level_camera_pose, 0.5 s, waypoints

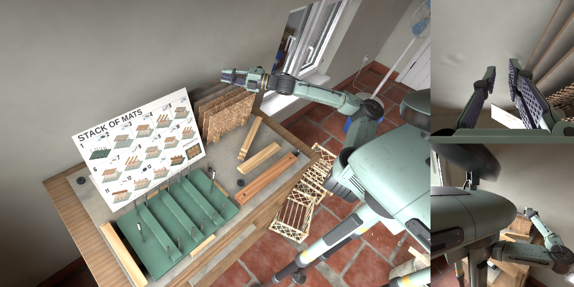R 114 627 920, -95 11 30, 12 99 1, 22. Base. Camera 891, 8 76 65, 99 -11 0
R528657480405511530512599501022 B500500500

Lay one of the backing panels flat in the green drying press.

R529656480405511531512599501022 B527502481
